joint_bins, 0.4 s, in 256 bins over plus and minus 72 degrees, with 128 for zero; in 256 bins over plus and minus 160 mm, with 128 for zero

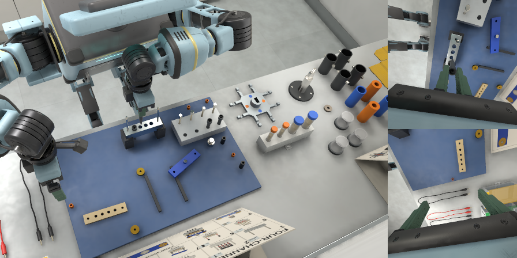R joints 154 52 -95 92 110 -107 -42, 513 -321 244, 0 1 -100, 99 -10 0, 110. L joints 150 9 -88 102 -63 90 -2, 391 -32 189, 0 0 -100, 100 -9 0, 16. Torso joints 300. Base. Camera 943 -278 1066, -41 34 -85, 50 86 11

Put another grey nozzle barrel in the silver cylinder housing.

128 128 128 128 128 128 128 255 127 127 127 129 127 126 129 29 128 128 128 128
